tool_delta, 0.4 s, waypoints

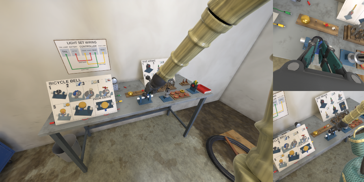R 90 407 615, -19 77 61, 96 0 29, 13. Camera 542, 0 55 84, 100 0 0

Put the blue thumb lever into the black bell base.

R489501508500499500487
